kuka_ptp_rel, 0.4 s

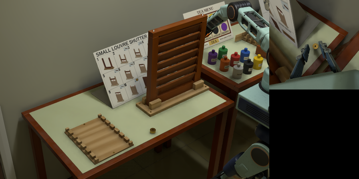R joints 19 76 -2 54 49 52 73, 733 -84 72, 33 49 -81, 82 -57 0, 40. Torso joints 386. Base. Camera -685 1302 1169, 66 -51 -55, -61 -80 1

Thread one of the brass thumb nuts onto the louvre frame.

PTP_REL {A1 -0.45, A2 4.39, A3 0.30, A4 -4.01, A5 0.10, A6 -0.76, A7 0.18}
